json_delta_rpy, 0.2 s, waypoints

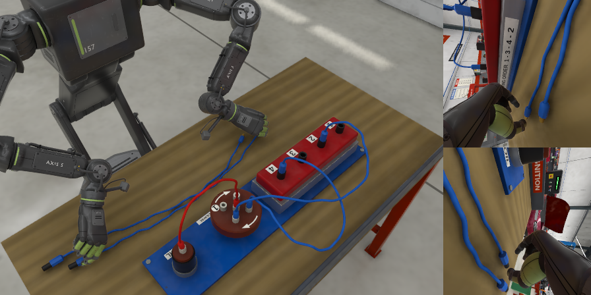R 497 -373 43, -8 -71 -70, 99 -10 -2, 20, tips 15 23 124, 15 71 125, 6 43 74, -10 40 66, -21 39 60. L 480 305 33, -13 69 -71, -99 -17 1, 15, tips 14 -26 124, 15 -69 125, 6 -43 74, -10 -40 66, -22 -39 59. Base. Camera 1084 -411 1004, -49 44 -76, 67 75 0

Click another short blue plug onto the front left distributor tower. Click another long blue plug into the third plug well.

{"right": {"position": {"x": 0.4, "y": 1.3, "z": -18.2}, "rotation": {"roll": 0.0, "pitch": 0.1, "yaw": -0.9}, "thumb": {"thumb_x": 0.6, "thumb_y": 0.3, "thumb_z": -0.6}, "index": {"index_x": -0.1, "index_y": -0.2, "index_z": 0.0}, "middle": {"middle_x": 0.4, "middle_y": -0.3, "middle_z": -0.1}, "ring": {"ring_x": 0.0, "ring_y": -0.1, "ring_z": -0.5}, "little": {"little_x": 0.3, "little_y": 0.1, "little_z": -0.5}}, "left": {"position": {"x": 0.0, "y": 0.1, "z": -19.3}, "rotation": {"roll": 0.3, "pitch": -0.2, "yaw": 2.3}, "thumb": {"thumb_x": 0.2, "thumb_y": -0.1, "thumb_z": 0.0}, "index": {"index_x": -0.1, "index_y": 0.5, "index_z": -0.1}, "middle": {"middle_x": -0.1, "middle_y": -0.1, "middle_z": -0.4}, "ring": {"ring_x": -0.1, "ring_y": -0.1, "ring_z": -0.6}, "little": {"little_x": 0.5, "little_y": -0.3, "little_z": 0.0}}, "base": {"forward": 0.0, "left": 0.1, "turn_left": 0.0}}
